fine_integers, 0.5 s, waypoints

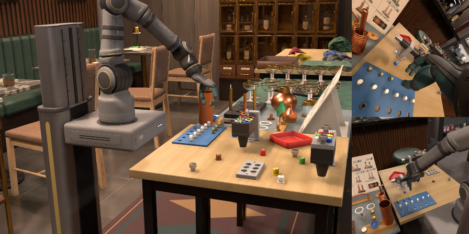R 348 186 121, 1 0 -100, 96 -27 1, 22, tips 12 22 104, 20 56 105, 5 56 105. Base. Camera 857 -1341 488, -38 89 -25, 92 38 -3
34778,18606,12080,24946,18996,32,2175,1248,2190,10438,1988,5636,10537,491,5613,10533,0,0,0

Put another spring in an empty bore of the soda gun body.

27947,22663,4107,24982,19040,-36,2154,1266,2269,10438,1986,5644,10536,489,5621,10530,2,2,1
